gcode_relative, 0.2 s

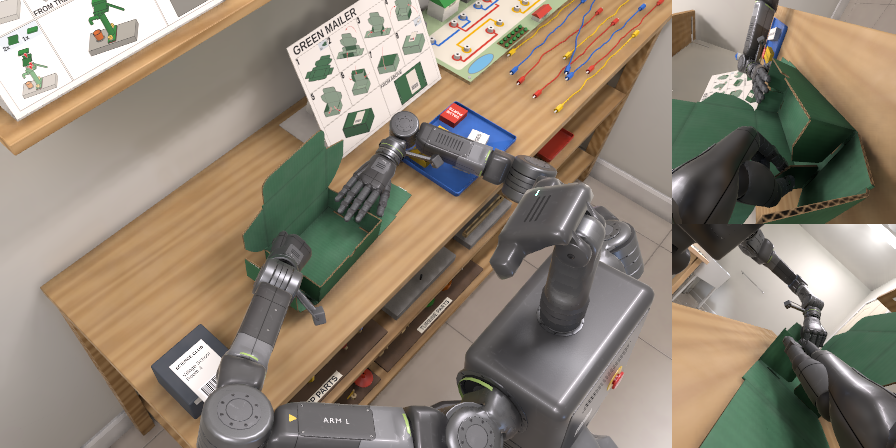R 539 -134 815, -4 59 -81, -24 78 58, 31, tips 56 104 74, 25 146 94, 4 154 102, -17 145 97, -39 123 86. L 554 110 871, 53 2 -85, -12 99 -5, 0, tips 16 -41 124, 17 -53 125, 6 -45 62, -10 -43 56, -22 -42 51. Base. Camera -11 593 2018, 39 -45 -81, -74 -67 2

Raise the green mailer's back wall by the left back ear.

T1 G91 G1 X3.7 Y2.3 Z-2.7 A0.0 B0.0 C0.0 S29.8
T1 M100 (little) 0.6 0.7 -0.9
T2 G91 G1 X0.0 Y0.0 Z0.0 A0.0 B0.0 C0.0 S0.2
